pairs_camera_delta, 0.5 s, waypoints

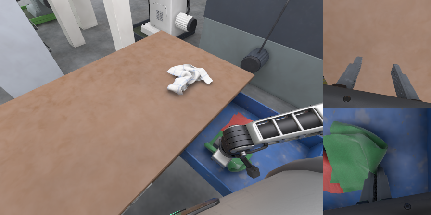R 228 183 568, 15 49 86, -70 67 -26, 3. L -381 85 310, 0 61 79, -32 -75 58, 55. Base. Head -19 52. Camera 1330, 0 -61 -79

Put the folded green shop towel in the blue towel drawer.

R: position x=-18 y=+27 z=+5 rotation rx=-0.8 ry=-0.7 rz=+0.5 grip=+25 | L: position x=+0 y=+0 z=+1 | base forward=+0 left=+0 turn_left=+0.0 | head pan=+0.1 tilt=-0.1
